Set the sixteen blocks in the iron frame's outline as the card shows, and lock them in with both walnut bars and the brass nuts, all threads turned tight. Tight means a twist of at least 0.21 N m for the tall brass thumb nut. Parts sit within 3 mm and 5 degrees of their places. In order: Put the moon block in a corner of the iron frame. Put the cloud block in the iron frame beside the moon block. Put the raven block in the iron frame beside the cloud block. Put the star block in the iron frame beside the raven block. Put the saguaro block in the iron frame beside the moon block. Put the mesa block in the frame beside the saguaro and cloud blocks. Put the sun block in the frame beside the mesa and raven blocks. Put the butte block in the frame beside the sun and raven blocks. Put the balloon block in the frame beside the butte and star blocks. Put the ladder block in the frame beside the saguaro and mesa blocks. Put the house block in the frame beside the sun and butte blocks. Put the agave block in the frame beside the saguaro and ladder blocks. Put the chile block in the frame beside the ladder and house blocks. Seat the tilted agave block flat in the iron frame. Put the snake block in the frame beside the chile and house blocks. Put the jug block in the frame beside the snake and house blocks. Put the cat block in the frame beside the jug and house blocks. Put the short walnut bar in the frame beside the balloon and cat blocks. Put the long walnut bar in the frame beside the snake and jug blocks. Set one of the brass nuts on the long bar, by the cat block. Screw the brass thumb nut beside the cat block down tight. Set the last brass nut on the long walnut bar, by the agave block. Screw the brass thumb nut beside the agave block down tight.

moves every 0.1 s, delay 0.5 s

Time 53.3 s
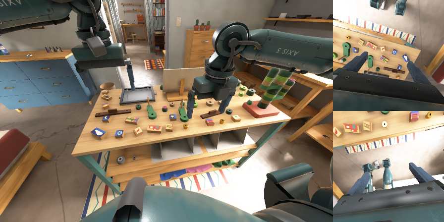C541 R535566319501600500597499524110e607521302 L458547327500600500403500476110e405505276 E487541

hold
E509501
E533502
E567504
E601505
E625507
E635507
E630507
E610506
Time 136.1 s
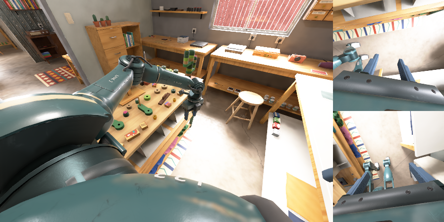C544 R595564256500600499578499437110e624520189 L537624365500600500585500553054e469543345 E539544

B529504531
B526503528
B522502524
B518501519
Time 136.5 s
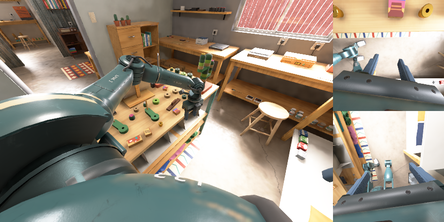C544 R595564256500600499578499437110e624520189 L537624365500600500585500553054e469543345 E539544

B514501515
B510501511
B506501506
hold
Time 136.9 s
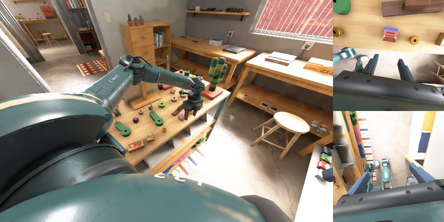C544 R595564256500600499578499437110e625520189 L537624365500600500585500553054e469543345 E539544

hold
hold
hold
hold
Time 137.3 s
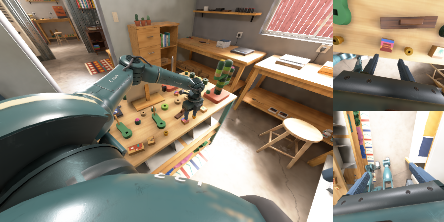C544 R595564256500600499578499437110e625520190 L537624365500600500585500553054e469543345 E539544

L490502505500499500500
L482504509500498500500
L485509507
L494513502
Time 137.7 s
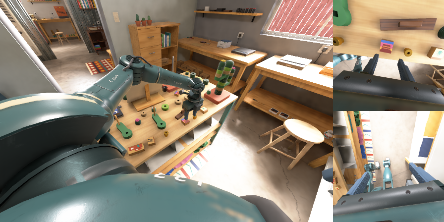C544 R595564256500600500578499437110e625520189 L537624365500600500585500553054e469543345 E539544

L499519500
L501523500
L500522500
L500518500
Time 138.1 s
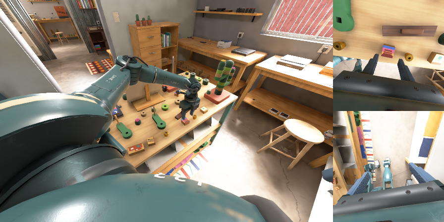C544 R595564256500600500578499437110e625520189 L532625367500600500584500554054e466543345 E539544

L500511500
L500505500
hold
L500501500
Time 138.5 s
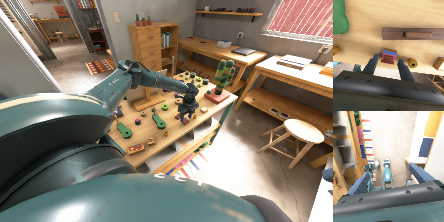C544 R595564256500600500578499437110e625520189 L531632367500600500584500554054e467547345 E539544

hold
L500500500
L500500500500500500475
hold
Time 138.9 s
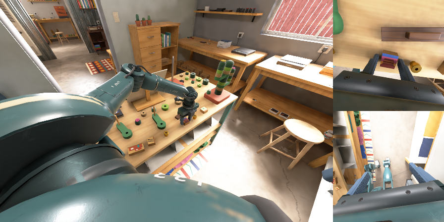C544 R595564256500600500578499437110e625520189 L532638367500600500584500554054e468549345 E539544

hold
hold
L500499500
L500495500
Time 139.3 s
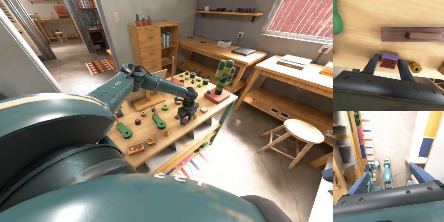C544 R595564256500600500578499437110e625520189 L532638367500600500584500554053e468550345 E539544

L500490500
L500482500
L500475499
L499472500
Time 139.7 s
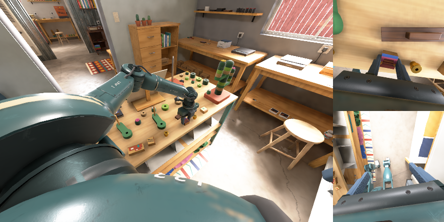C544 R595564256500600500578499437110e625520189 L532638367500600500584500554039e468550345 E539544

L497472500499502500500
L488475500499508500500
L477477500500514500500
L462478500500522500500
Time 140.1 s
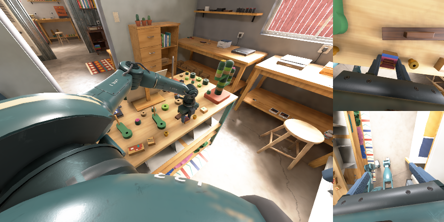C544 R595564256500600500578499437110e625520189 L531632367500600500584500554038e467547345 E539544

L450479500500529500500
L443480500500534500500e445488490
L440480500500536500500e443491485
L439480500500536500500e443496480
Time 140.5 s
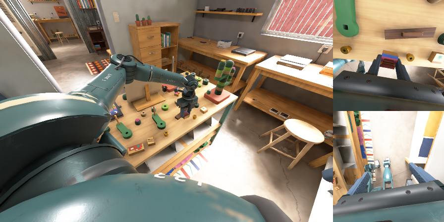C544 R595564256500600500578499437110e624520189 L529622367500600500587500550038e462542346 E539544

L439481500500536501500e447497476
L440480501500536501500
L440480500500537500500
L439480501500537500500
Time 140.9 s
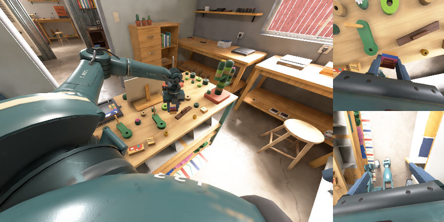C544 R595564256500600500578499437110e625520189 L507612367500600500600500506038e442537343 E539544

L439481500500536500500
L440480501500536501500
L440481501500537501500
L440483502500537501500
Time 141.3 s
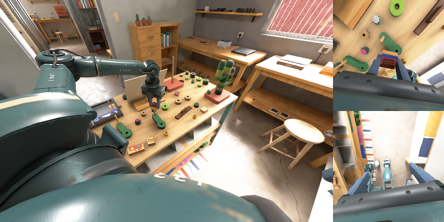C544 R595564256500600499578499437110e625520189 L484605367500600500592500461038e419535333 E539544

L442489504500537500500
L445500507500537500500
L447513511500537501500e491509482
L451527516501537501500
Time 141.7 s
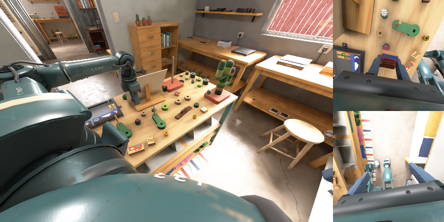C544 R595564256500600500578499437110e625520189 L455595367500600500554500416038e401540318 E539544

L455536519501536500500
L455540520501536500500
L456540520501536500500
L459539520501534501500
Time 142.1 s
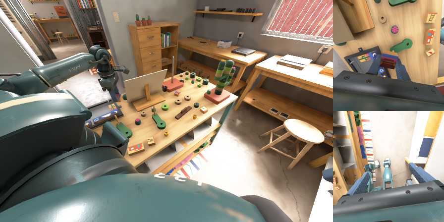C544 R595564256500600500578499437110e625520189 L431593369500600500503500400038e393544305 E539544

L464537518501531501500
L473530513501523501500
L482522509501515500500
L491514505500508500500
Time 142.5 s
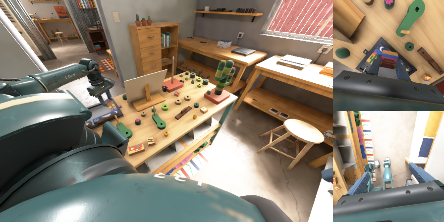C544 R595565256500600500578499437110e625520189 L413606375501600500459500409038e392545303 E539544

L497507502
hold
hold
hold
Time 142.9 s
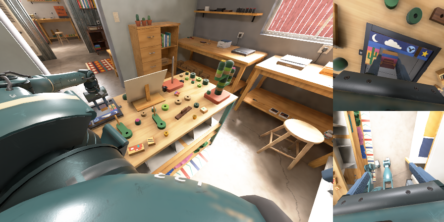C544 R595565256500600500578499437110e625520189 L397622382500600500423500436038e395543310 E539544

hold
hold
L501506502
L501512504
L501517504
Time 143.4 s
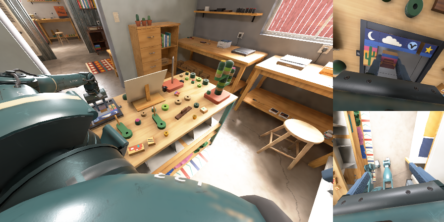C544 R595565256500600500578499437110e625520189 L395625383500600500420500440038e397543313 E539544

L500519502501501500500
L500517500
L500512499
L502508498
L503505496
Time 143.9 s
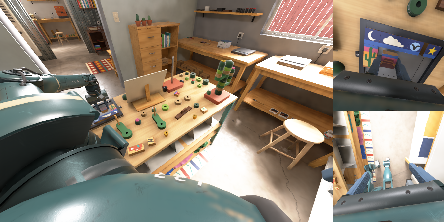C544 R595565256500600500578499437110e625520189 L396627383500600499420500440038e399542315 E539544

L502503496
hold
L500501498499500500500
hold
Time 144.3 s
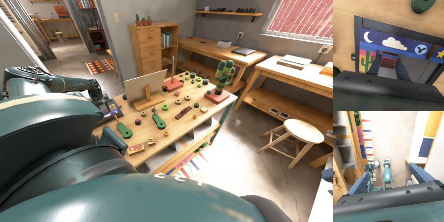C544 R595565256500600500578499437110e625520189 L396635384500600500420500441038e402542319 E539544

hold
L500501499499500500510
L500500499499500500505
L500495500
L501490501501500500500
